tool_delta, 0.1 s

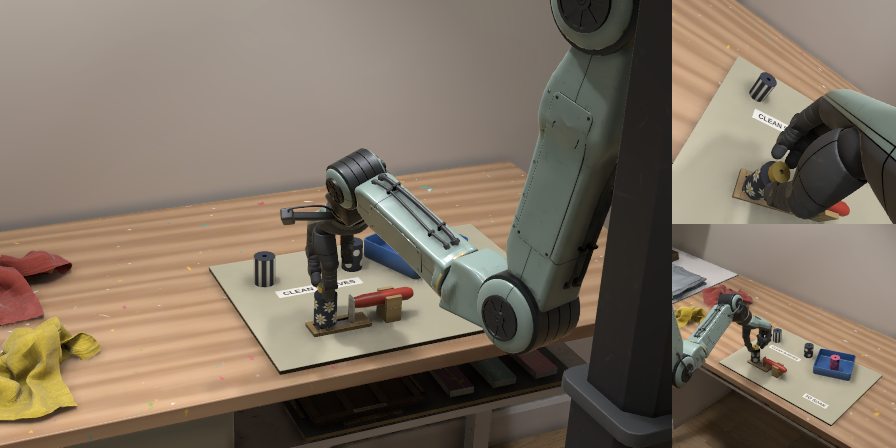R 3 841 1576, 1 100 0, -18 0 98, 28, tips 20 32 149, 31 80 150, 8 79 150, -13 49 79. Base. Camera 933, 1 42 91, 100 -2 0

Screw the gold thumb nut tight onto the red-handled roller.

R500500500500501470501t500500500i500500500m500500500r500500500
